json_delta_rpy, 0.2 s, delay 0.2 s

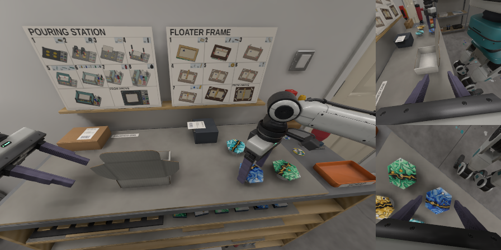R 379 -298 892, 0 0 -100, -40 92 0, 104. L 437 257 967, -10 -76 -64, -99 12 0, 60. Base. Head -12 35. Camera 156 -17 1290, 80 -16 -58, -20 -98 0

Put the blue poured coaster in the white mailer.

{"right": {"grip": 0.47}}
